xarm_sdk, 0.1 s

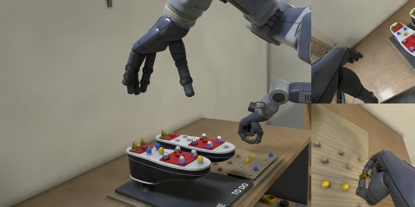R 495 -355 64, 0 -1 -100, 96 -29 0, 4, tips 18 33 106, 18 59 108, 6 44 67, -10 40 60, -21 40 54. L 392 265 381, 0 0 -100, -100 0 0, 96, tips 15 12 123, 21 -106 124, 4 -106 125, -13 -107 122, -28 -104 102. Base. Camera 2 747 482, 64 -74 -20, -77 -64 -6
right.set_servo_cartesian([495.4, -355.3, 64.1, -180.0, 0.4, 73.0])
right.set_gripper_position(34)
right.move_thumb(17.5, 32.6, 106.4)
right.move_index(18.1, 59.3, 108.0)
right.move_middle(6.5, 43.6, 66.9)
right.move_ring(-9.7, 40.5, 59.7)
right.move_little(-21.2, 39.7, 54.1)
left.set_servo_cartesian([391.9, 265.1, 380.7, 179.9, 0.1, -90.0])
left.set_gripper_position(850)
left.move_thumb(15.1, 12.0, 123.1)
left.move_index(21.1, -105.7, 124.2)
left.move_middle(4.0, -106.2, 125.3)
left.move_ring(-12.5, -106.9, 121.5)
left.move_little(-28.1, -104.4, 102.2)
base.move(0.0, 0.0, 0.0)

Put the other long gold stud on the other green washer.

right.set_servo_cartesian([524.7, -312.8, 91.2, -179.9, 0.3, 85.6])
right.set_gripper_position(0)
right.move_thumb(17.7, 39.1, 102.9)
right.move_index(19.6, 51.3, 104.1)
right.move_middle(6.5, 43.6, 64.4)
right.move_ring(-9.8, 40.5, 58.4)
right.move_little(-20.8, 39.5, 52.9)
left.set_servo_cartesian([392.7, 265.4, 380.4, 179.9, 0.1, -90.0])
base.move(0.0, 0.1, 0.0)
